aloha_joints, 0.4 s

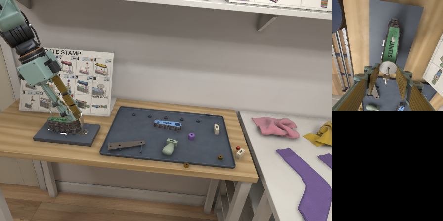R joints -12 32 114 -38 46 132, 698 -12 108, 0 -45 -89, 100 0 0, 45. Torso joints 23. Base. Camera -104 -395 644, 86 1 -52, 6 -100 8
[-0.207, 0.561, 1.993, -0.659, 0.804, 2.298, 0.26, 0.023, 0.000, 0.000, 0.000]

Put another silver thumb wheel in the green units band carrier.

[-0.206, 0.572, 2.000, -0.670, 0.789, 2.313, 0.21, 0.023, 0.000, 0.000, 0.000]
